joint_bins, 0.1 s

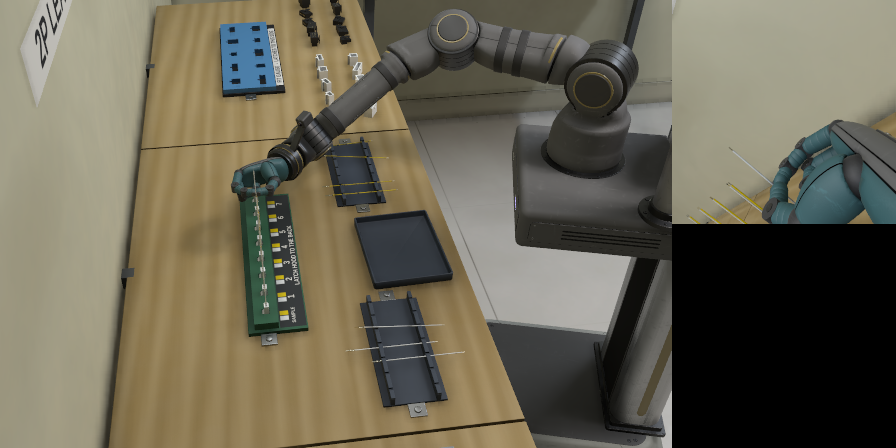R joints 21 82 53 68 65 43 -44, 601 289 921, -28 96 7, 96 28 -6, 0, tips 15 34 90, 17 42 92, 5 37 55. Torso joints 502. Base. Camera 323 1222 1647, 12 -77 -63, -99 -16 0

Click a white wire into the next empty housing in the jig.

127 129 127 126 128 129 128 0 128 128 128 128 128 128 128 128 128 128 128 128 128
